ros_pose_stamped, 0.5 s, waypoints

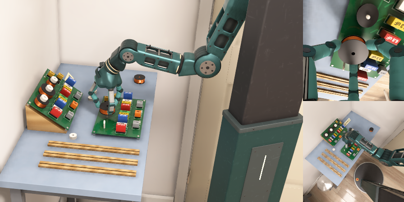R 258 394 63, 0 0 -100, -54 -84 0, 51, tips 0 -34 152, 29 17 152, -28 16 152. Base. Camera -1089 795 949, 79 -33 -52, -35 -93 7
pose: {position: {x: 0.2579, y: 0.3939, z: 0.0632}, orientation: {x: 0.960, y: -0.281, z: -0.001, w: 0.001}}
gripper: {position: 0.0505}
thumb: {thumb_x: 0.0000, thumb_y: -0.0342, thumb_z: 0.1518}
index: {index_x: 0.0292, index_y: 0.0169, index_z: 0.1516}
middle: {middle_x: -0.0284, middle_y: 0.0164, middle_z: 0.1516}
base: {forward: 0.0000, left: 0.0000, turn_left: 0.000}

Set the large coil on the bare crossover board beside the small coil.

pose: {position: {x: 0.2581, y: 0.3951, z: 0.0560}, orientation: {x: 0.960, y: -0.282, z: -0.001, w: 0.000}}
gripper: {position: 0.0357}
thumb: {thumb_x: 0.0000, thumb_y: -0.0161, thumb_z: 0.1457}
index: {index_x: 0.0073, index_y: 0.0019, index_z: 0.1416}
middle: {middle_x: -0.0065, middle_y: 0.0040, middle_z: 0.1415}
